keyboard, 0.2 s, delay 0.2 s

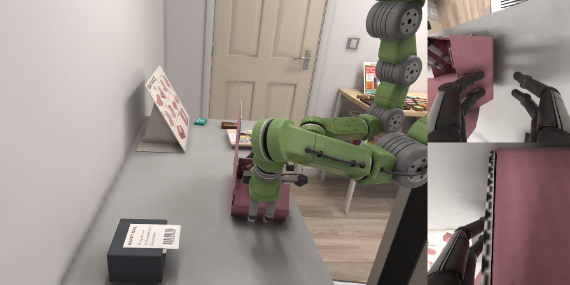R 145 510 954, -76 65 7, -7 3 -100, 4, tips 19 -9 147, 18 11 146, -18 10 146, -18 -10 146. L 138 449 654, 4 89 45, -7 45 -89, 49, tips 18 33 147, 18 -33 147, -18 -33 147, -18 33 147. Base. Camera 543, 2 40 92, 100 -6 0

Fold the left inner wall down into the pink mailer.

R> x4 L> d1 f7 w15 i1 x1
